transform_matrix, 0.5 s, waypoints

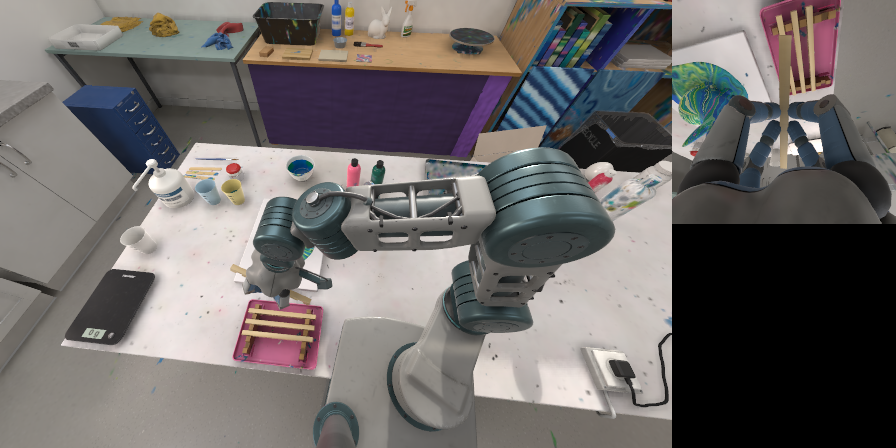R 163 367 238, -2 27 -96, -64 73 22, 17, tips 0 -18 157, 19 0 156, 0 18 156, -18 0 157. Base. Head 14 56. Camera 9 180 775, 54 14 -83, 24 -97 0
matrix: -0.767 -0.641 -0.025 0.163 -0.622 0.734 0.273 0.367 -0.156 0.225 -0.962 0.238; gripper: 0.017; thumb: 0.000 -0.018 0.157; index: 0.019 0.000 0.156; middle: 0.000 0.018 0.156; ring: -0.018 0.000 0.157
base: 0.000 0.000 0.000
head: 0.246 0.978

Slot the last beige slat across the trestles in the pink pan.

matrix: -0.589 -0.804 0.087 0.055 -0.806 0.592 0.020 0.360 -0.067 -0.058 -0.996 0.105; gripper: 0.003; thumb: 0.000 -0.011 0.154; index: 0.004 0.001 0.149; middle: 0.002 0.005 0.148; ring: -0.006 0.001 0.151
head: 0.245 0.978
